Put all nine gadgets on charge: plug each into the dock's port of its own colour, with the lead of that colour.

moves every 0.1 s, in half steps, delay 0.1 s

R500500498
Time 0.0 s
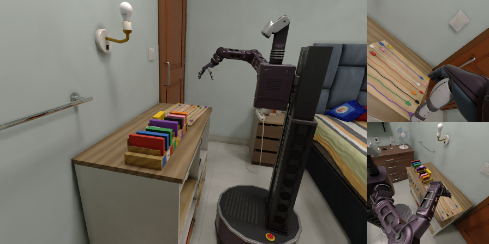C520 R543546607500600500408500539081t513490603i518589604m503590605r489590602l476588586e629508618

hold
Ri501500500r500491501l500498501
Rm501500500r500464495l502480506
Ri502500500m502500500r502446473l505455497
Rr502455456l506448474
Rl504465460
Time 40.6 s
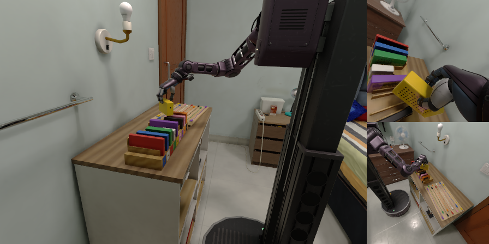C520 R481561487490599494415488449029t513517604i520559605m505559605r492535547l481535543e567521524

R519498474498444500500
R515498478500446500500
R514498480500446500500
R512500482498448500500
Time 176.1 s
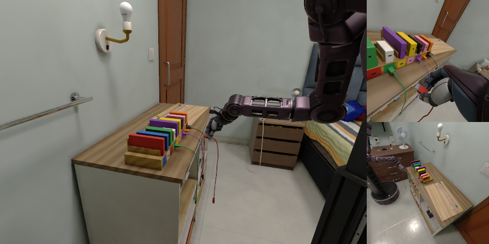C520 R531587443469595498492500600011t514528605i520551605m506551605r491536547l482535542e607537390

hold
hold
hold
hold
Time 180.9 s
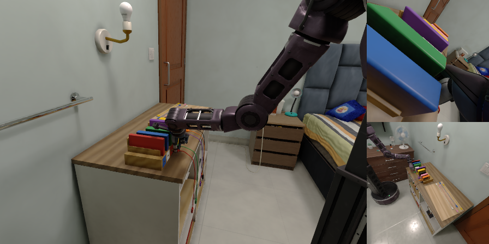C520 R496602440494600501527500596011t513528604i520551606m506551605r491536547l482535542e552542386

R500504498
R500502502
R500500504
R500500504
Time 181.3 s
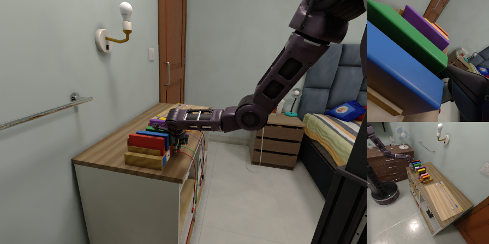C520 R496603440494600501527500596011t513528604i520551606m506552605r491536547l482535542e551542386

R500498504
hold
R502496502
Rt505521492i498491497m498490496
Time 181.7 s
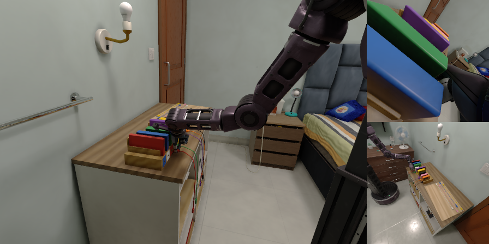C520 R496603440494600501527500596011t512528604i520550605m506552605r491536547l482535542e551542386

hold
hold
R502500496t506525489i498489495m499489495
R499500494t507528487i498487494m500488494
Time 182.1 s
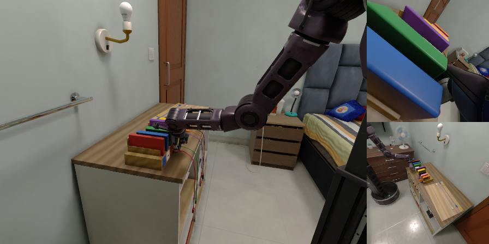C520 R496603441494600501527500596011t512528605i520550605m505552605r491536547l482535542e551542386

R495500495
R491500495
R485498496m499487494
R482498498
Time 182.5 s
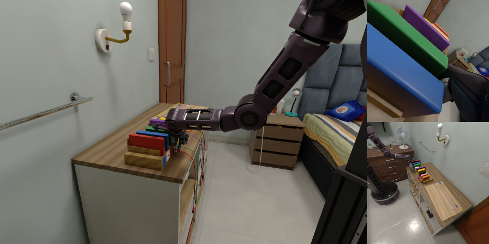C520 R495603440494600501527500596010t513529604i521551605m505552605r491536547l482535542e551542386

R480498498
R482498498m501488495
R484498498
hold
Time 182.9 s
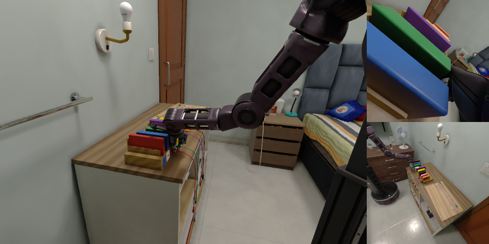C520 R494603440495600501527500596010t511529604i521551605m503552605r491536547l482535542e548541386

R486498498
hold
Rt508527487i497485494m500487493
hold
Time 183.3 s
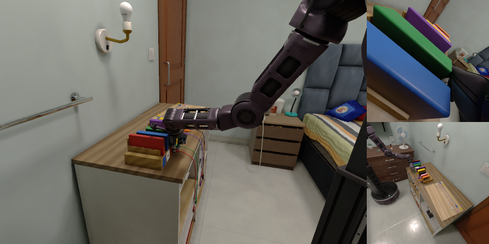C520 R494603440495600501527500596010t511529604i521551605m504552606r491536547l482535542e548541386

Rt508528486i497484494m500486493
R491498495t508529485i496483493
R497500492t508530485
hold
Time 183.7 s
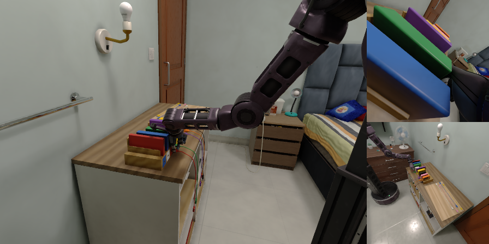C520 R494603440495600501527500596010t513529604i521552605m504552605r491536547l482535542e548541386

hold
R489500495t506529485i498481492
R484500498
R480500500
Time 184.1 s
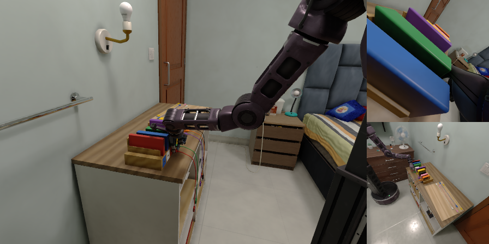C520 R494603440495600501527500596010t513529604i520552605m504552605r491536547l482535542e549541386

R476498499i495484493
Rt503530485m500485493
hold
hold
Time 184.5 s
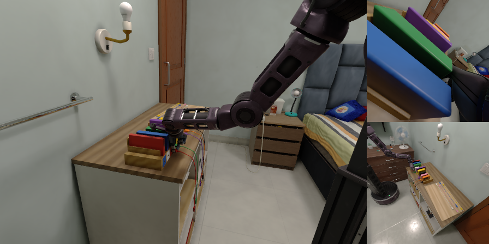C520 R493603440495600501528500596010t512529604i521551605m504552605r491536547l482535542e547540386

hold
hold
R491500495t504523490i497487496m500488495
R501500492t501508498i499496499m500496499
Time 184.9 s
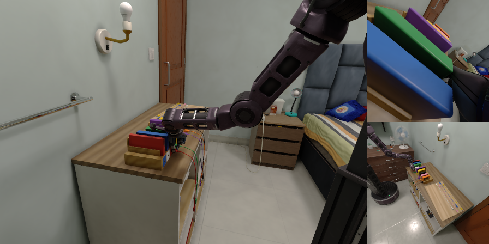C520 R493603440495600502528500596010t511529604i520551605m504552605r491536547l482535542e547540386

R501500492t500499500i500501500m500501500
R501498494t500496500i501502500m500503500
R505486493500496500500t500495499i501504499m500504499
R509474493500494500500t500491500i500506499m500506499r500499504l501498502
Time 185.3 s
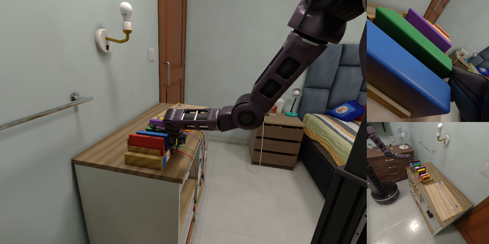C520 R493603440494600502527500596014t511528604i520555606m504555606r491536547l482535542e549542386

R522468495500486502500t501493500m501505499r500499503l500499504e543516493
R534468498499476506500t501496501i499502500m501501500r500498506l500499503
R544468499499470506500r500500503l500499505
R548468500501466506500r500500503
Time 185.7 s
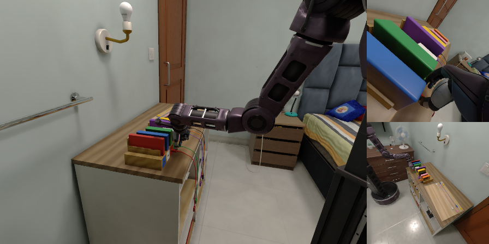C520 R498597439492600501517501599027t512520604i520560605m505560605r491535550l482533545e559545384

R548470500501464506500t501500500i500499500r500500502
R546470498501464506500
R544470499499466508500r500500502l500500501
R546472498499466508500
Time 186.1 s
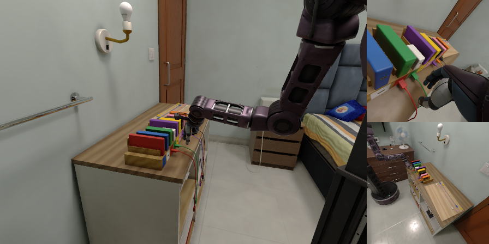C520 R508590439488599498490501600026t512520604i520559605m505559605r491534554l482532549e578546387

R546470498501466506500r500500501
R542472499501468506500
R526482499498480504500
hold
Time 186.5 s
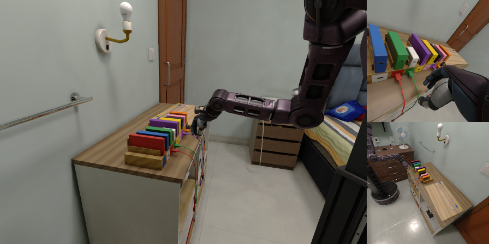C520 R518584439484598495466500594026t513520604i520558605m505559605r491534555l482532550e595541391

R498500498500498500500
hold
hold
hold
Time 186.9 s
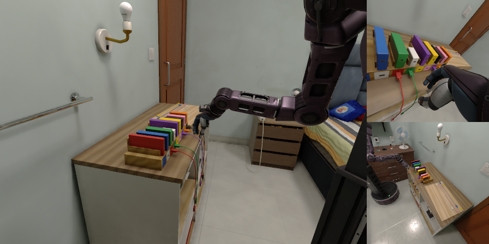C520 R519583439483598493462500593026t513520604i520558605m505559605r491534555l482532550e597540393

B499496499
B497490498
B495483496
B493476494
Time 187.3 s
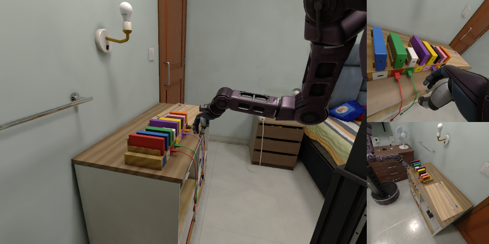C520 R519583441483598494463500593026t513520604i520558605m505559605r491534555l482532550e597540395

B491469492
B489463491
R500500500 B488459490
B487454489
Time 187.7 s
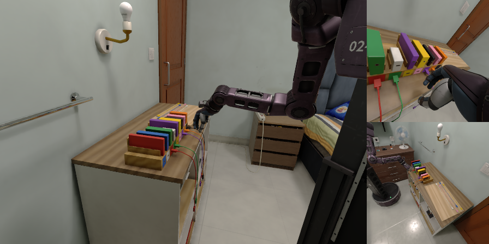C520 R520583456483598494465500594026t513520604i520558605m505559605r491534555l482532550e597540408

B485450488
B484446487
B483443487
B483441486
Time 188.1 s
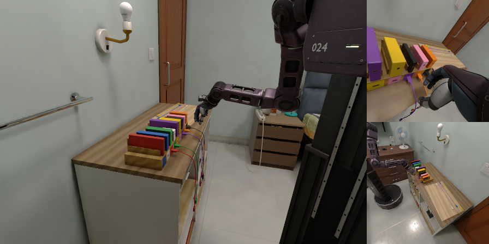C520 R523583482483598494468500595026t513520604i520558605m505559605r491534555l482532550e598540431

B482441486
B482440485
B483441486
B483443486
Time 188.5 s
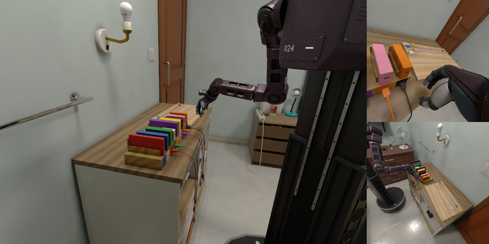C520 R528583517483598495473500596026t513520604i520558605m505559605r491534555l482532550e601540465

B484445487
B485448487
B486451488
B487457490
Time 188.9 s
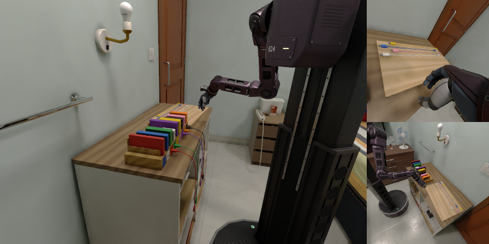C520 R532583541482598496476500597026t513520604i520558605m505559605r491534555l482532550e603540483

B488462491
B490468492
B493474494
B495480495
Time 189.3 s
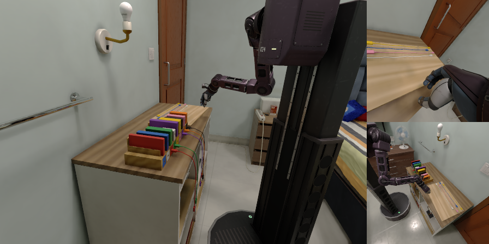C520 R537583563482598496480500598026t513520604i520558605m505559605r491534555l482532550e607540504

B497487497
hold
hold
hold
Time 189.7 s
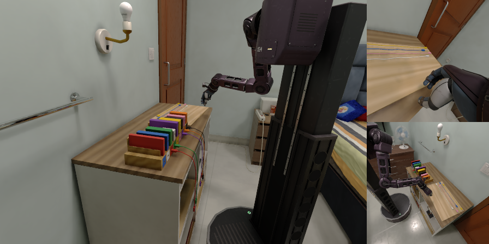C520 R538583568482598496480500598026t513520604i520558605m505559605r491534555l482532550e607540507

hold
hold
hold
R487504494498496500500
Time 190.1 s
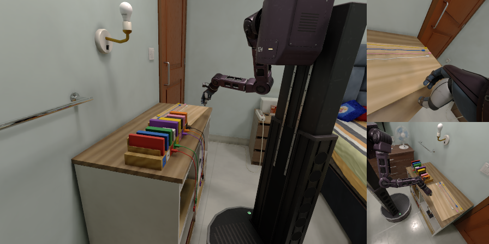C520 R538583567482598497480500598026t513520604i520558605m505559605r491534555l482532550e607540507

R453516479496482498500
R407534463494462497500e447508525
R365544448494442497500e418508536
R339544439496428497500e399502547
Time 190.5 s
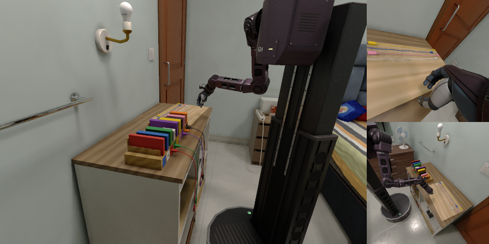C520 R528587563484598491466503594026t513520604i520558605m505559605r491534555l482532550e601541510

R338534441502422496500e387490552
R352518456510424497500
R376504477516432496500
R407494499520448496500
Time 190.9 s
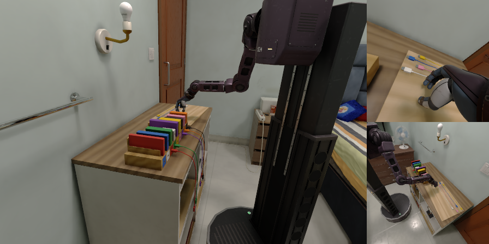C520 R495595552495599486422504563026t513520604i520558605m505559605r491534555l482532550e578539520

R437490514518462498500
R465490514512478501500
R487494506506490501500
hold
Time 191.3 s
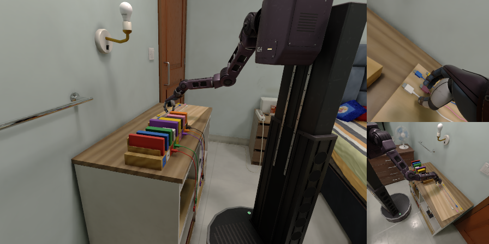C520 R480594554500600497407501538026t513520604i520558605m505559605r491534555l482532550e564533526

R500498498
hold
R500500498t500501500i500499500m500499500
R496524480496500500500t500505499i500498499m500498499
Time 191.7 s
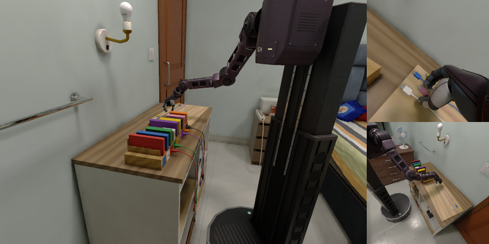C520 R480594554499600498407500536026t513520604i520558605m505559605r491534555l482532550e563533527

R487552461494500501500t500501500i500499500m500499500
R486550465494500501500t500506499i500497500m500497500
R494530483t500498501i500501501m500500501
R500516496
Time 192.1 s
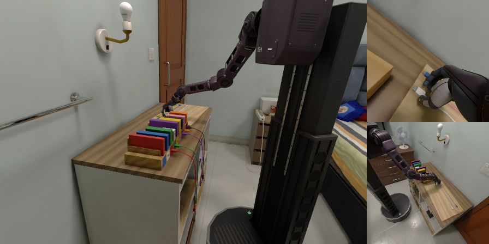C520 R477602549499600494407501536020t513524604i520556605m505557605r491534555l482532550e559535522

R502510500i500501500
R502506500
hold
hold
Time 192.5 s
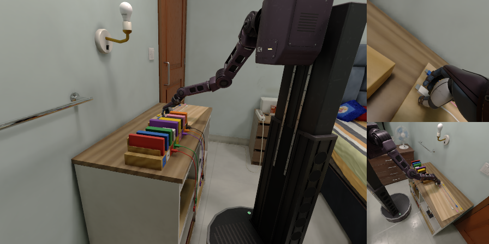C520 R478605549499600494407501536023t513521605i520557605m505557605r491534555l482532550e558535521

R502502498t500507500i500495500m500495500
hold
Rm500495500
R503502496t500506499i500495500m500494499
Rt500501499i500499500m500494499
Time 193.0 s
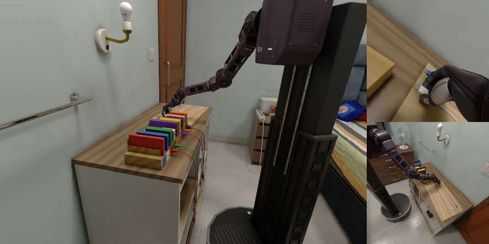C520 R477605549498600495407500536015t513527605i520553605m505555606r491534555l482532550e557535521

Rt500502500m500498500
Rt501507498i499497499m500498499
Rt501513496i499495498m500496498r500500498l501501498
Rt502516494i499493497m500494497
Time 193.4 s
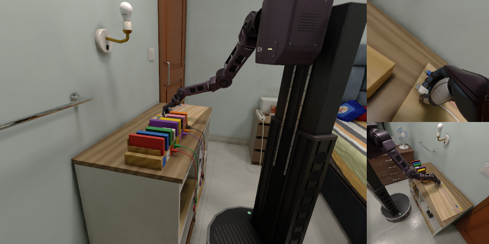C520 R478605549498600495407500536013t512527605i520553606m505553606r491534555l482532550e558535521

Rt501514495m500493497r500500498
Ri499492498r500500498l501500498
Rr500500498
Rr500500498l500500498
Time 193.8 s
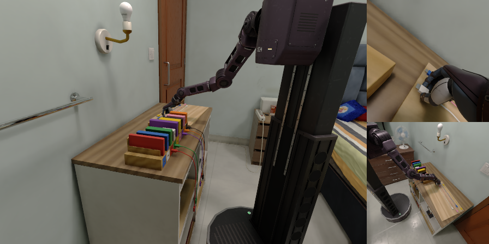C520 R478605549499600495407501536011t512529604i520553605m506554605r491534552l482533547e558535521

hold
Rr500500498l500500498
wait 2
R502488498t502515495i498491497m499492497r500501498l500501499
R504472500502502500500t503519493i498489496m499490496l500501499
R507444511505504507500t503520492r500501498
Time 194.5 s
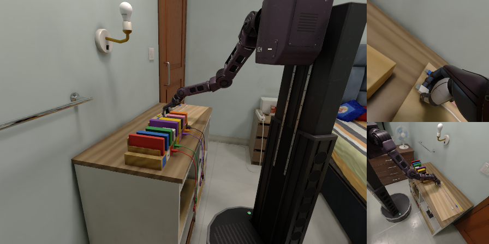C520 R478604549499600494407501536011t512529604i520552605m506553605r492534549l482533544e558535522

R513420521508508513500l500501499
R518404534513512521500r500501499
R523398543516516528500
R526396547518518532500
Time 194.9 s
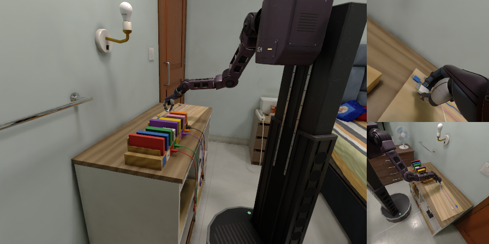C520 R480589554490599501410490541011t513529604i520552605m505553605r492536548l482535543e569535525

R526396549518518532500
R526394551518518532500
R524394551520518534500
R525398553520518534500
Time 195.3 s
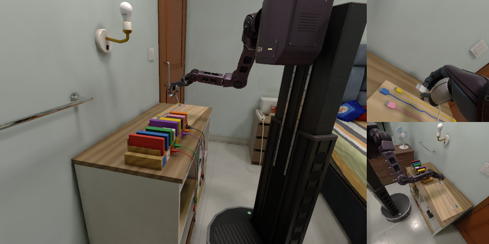C520 R485566565468593516421464550011t513529604i520552605m505553605r492536547l482535543e581536525

R527400557518518532500
R527402559518518530500
R528406561518518530500
R530406563516518528500
